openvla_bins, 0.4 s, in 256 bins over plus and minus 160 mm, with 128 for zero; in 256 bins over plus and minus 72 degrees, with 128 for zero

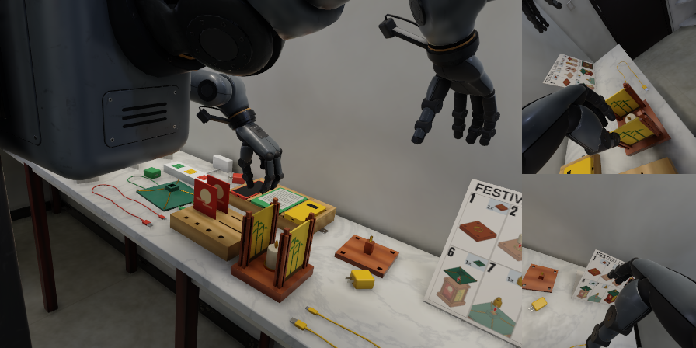R 300 -65 609, -10 93 36, 88 -9 46, 96, tips 17 -13 122, 29 106 123, 6 107 125, -18 107 121. L -7 24 838, -7 92 38, -86 -24 44, 20, tips 17 -29 124, 25 -65 124, 6 -65 125, -13 -40 66. Base. Camera 537, 10 -93 -36

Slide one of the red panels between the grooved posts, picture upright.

128 128 128 128 128 128 255 128 128 128 128 128 128 128 128 128 128 128 128 105 121 151 130 100 118 54 128 128 128 128 128 128 128 128 128 128 128 128 128 128 128
